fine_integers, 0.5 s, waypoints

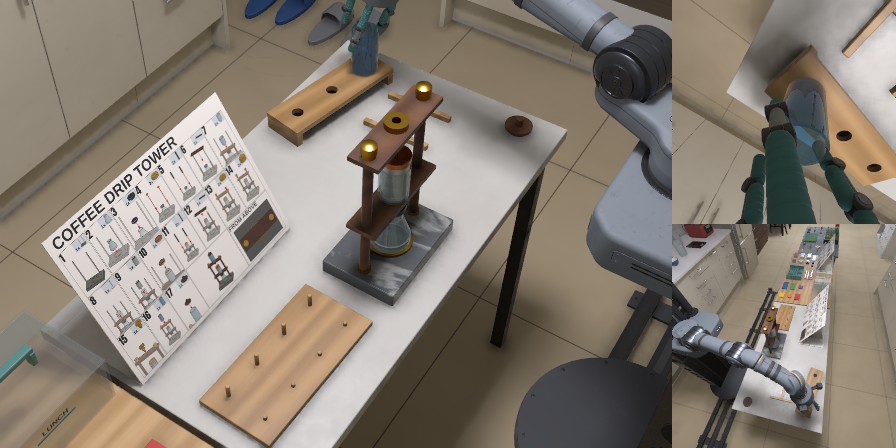R 807 -189 126, 34 -7 -94, -92 20 -34, 68. Base. Camera -74 1215 1369, 37 -55 -74, -83 -56 0
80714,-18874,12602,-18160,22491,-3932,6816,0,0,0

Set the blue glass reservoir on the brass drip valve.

80582,-18650,15682,-18163,22477,-3951,6453,0,23,0
